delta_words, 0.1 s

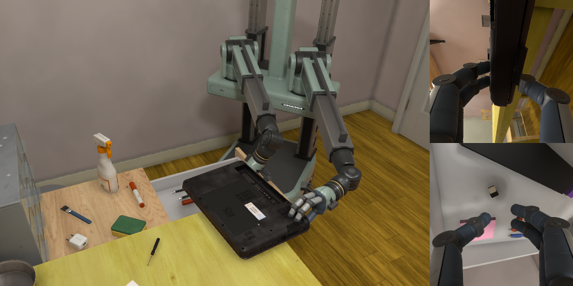R 107 933 1126, -42 91 5, -66 -27 -70, 27, tips 0 -23 146, 12 21 147, -12 21 147. L 228 744 752, -77 12 -62, 9 99 8, 25, tips 0 21 145, 12 -20 146, -12 -20 146. Camera 1000, 0 55 84, 100 -1 0

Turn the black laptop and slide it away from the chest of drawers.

R right 9 up 47 near 2 tipnear 13 ccw 9 tipleft 3 close 1t500501500i500500500m500500500 L right 0 ccw 1 close 15t500461477i500525491m500534481
